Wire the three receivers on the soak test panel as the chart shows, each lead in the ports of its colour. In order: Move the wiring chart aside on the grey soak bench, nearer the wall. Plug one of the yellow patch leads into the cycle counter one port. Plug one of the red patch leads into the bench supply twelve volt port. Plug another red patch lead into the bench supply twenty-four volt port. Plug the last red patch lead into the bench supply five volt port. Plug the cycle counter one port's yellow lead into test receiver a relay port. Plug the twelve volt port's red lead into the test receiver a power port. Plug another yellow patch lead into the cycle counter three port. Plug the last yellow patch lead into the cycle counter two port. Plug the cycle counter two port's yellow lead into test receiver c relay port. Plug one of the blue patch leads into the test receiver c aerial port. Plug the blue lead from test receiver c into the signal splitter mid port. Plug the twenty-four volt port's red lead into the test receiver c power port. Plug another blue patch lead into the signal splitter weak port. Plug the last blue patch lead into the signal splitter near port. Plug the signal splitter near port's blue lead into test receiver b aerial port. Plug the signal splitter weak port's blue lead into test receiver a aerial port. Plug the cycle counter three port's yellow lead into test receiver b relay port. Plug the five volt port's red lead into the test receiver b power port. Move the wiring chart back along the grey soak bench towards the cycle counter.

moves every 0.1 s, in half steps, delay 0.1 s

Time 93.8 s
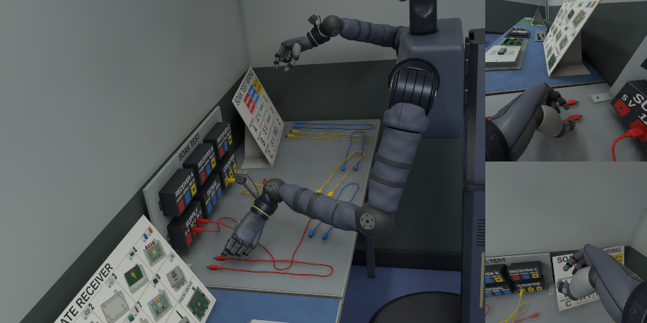C525 R514636731445575463428479566013t515527624i515566626m506544574r490540566l479539560e628635763 L453724590435574518526500597012t515472625i516434625m506457574r490459566l478461559e555693557

L492530503
L500520500
L500512500
hold
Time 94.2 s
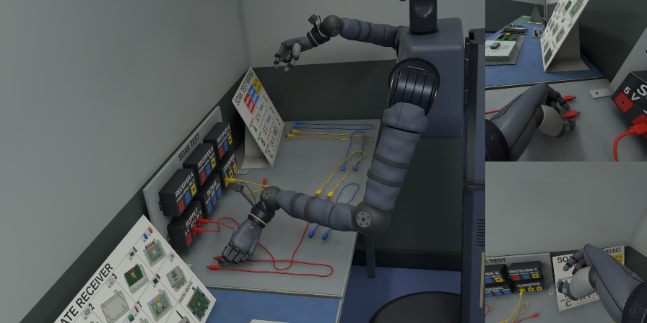C525 R515636731445575463428479566013t515527624i515566626m506544574r490540566l479539560e628635763 L451729590435574518527500596012t516472625i516434625m506457574r490459566l478461559e553692559

hold
Lt499495500i500504500
Lt499494500i500505500
Li500505500
Lt499493500i500506500
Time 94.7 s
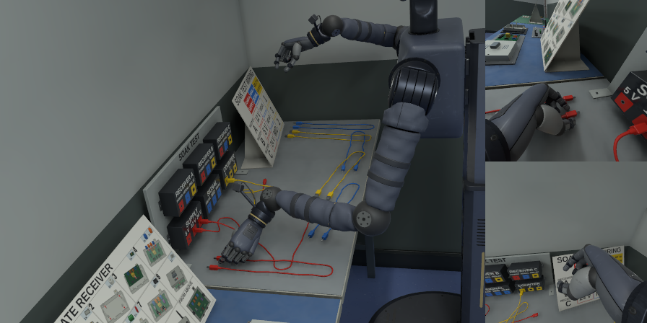C525 R515636731445575463428479566013t515527624i515566626m506544574r490540566l479539560e628635763 L451729590435574518527500596007t516468625i516437626m506457574r490459566l478461559e553692559

Lt498494500i500507500
Lt498494499i500507499
Lt499494499i501509499
Lt499492497i501509497
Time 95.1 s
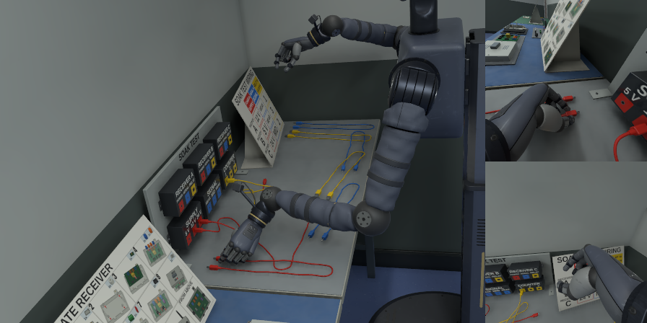C525 R515636731445575463428479566013t515527624i515566626m506544574r490540566l479539560e628635763 L451729590435574518526500596001t516464625i516440627m506457574r490459566l478461559e553692559

Lt501483494i503518493m500500498r500500498l501500498
Lt502475489i505526488m500500497r500500497
Lt502474489i505526488m500500497l501499497
Lm500500497r500500497
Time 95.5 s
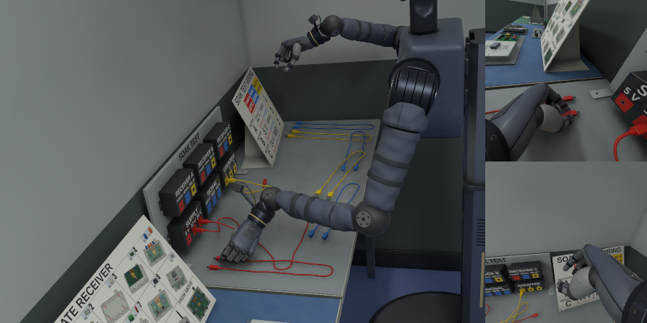C525 R515636731445575463428479566013t515527624i515566626m506544574r490540566l479539560e628635763 L451729590435574518526500596000t516462625i516442626m506457572r490459564l479461558e553692559

Lm500500497r500500497l501500498
Lm500500497l500500498
Lm500500497r500500497l500500498
L503504501
L506492500m500500497r500499497l500499498
L512472498
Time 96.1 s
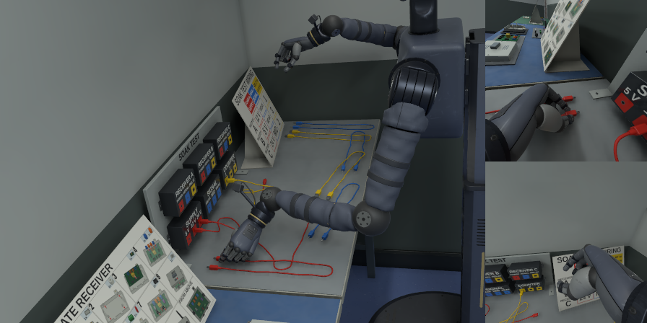C525 R515636731445575463428479566013t515527624i515566626m506544574r490540566l479539560e628635763 L451729590435574518526500596000t516462625i516442626m507456567r490459559l479460554e553692559

L519440493t501478491i504523490m500500497r500499498l500499498
L528418490t501485495i503516495m500499498r499499498l500499498e505496473
L529406492t501486495i502514495m500499498e500492472
L522408496t502484494i501517493m500499499r499499499e493492486
